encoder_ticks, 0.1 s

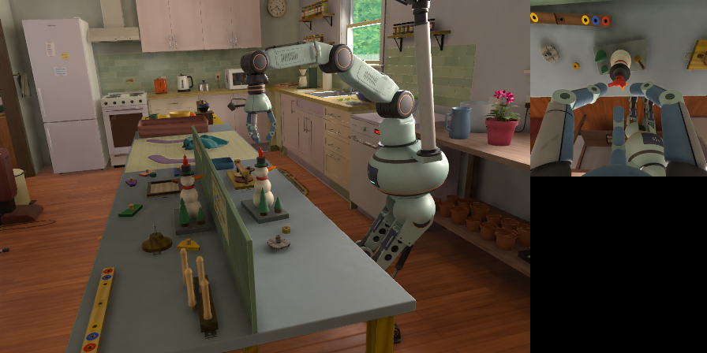R joints -31 45 44 -1 85 139, 550 335 278, -2 4 -100, -31 -95 -3, 39, tips 0 -28 147, 23 14 146, -24 14 147. Torso joints 279. Base. Camera 531 1690 554, 1 -96 -30, -100 1 -5
1698,2565,2543,2032,3011,3629,39,0,-28,147,23,14,146,-24,14,147,279,0,0,2048

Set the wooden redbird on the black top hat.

1697,2570,2496,2032,3054,3629,39,0,-28,146,24,14,146,-24,14,147,279,0,0,2048
